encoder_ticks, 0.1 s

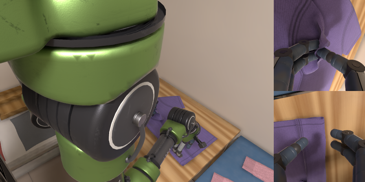R joints -13 -2 103 -13 -63 -160, 513 -141 86, 0 0 -100, -100 8 0, 40, tips 0 -29 145, 12 28 147, -12 28 147. L joints -16 -1 79 -86 -20 -89, 616 142 37, 60 6 -80, 79 6 60, 0, tips 0 4 140, 12 -6 144, -12 -7 144. Torso joints 716. Base. Camera -9 -394 819, 53 57 -63, 76 -65 5
1895,2028,3215,1900,1336,224,40,0,-29,145,12,28,147,-12,28,147,1871,2035,2946,1065,1821,1030,0,0,4,140,12,-6,144,-12,-7,144,716,0,0,2048

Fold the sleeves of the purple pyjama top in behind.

1895,2028,3215,1900,1336,224,40,0,-29,146,12,28,147,-12,28,147,1872,2032,2953,1115,1821,984,0,0,-9,134,12,6,139,-12,5,139,716,0,0,2048
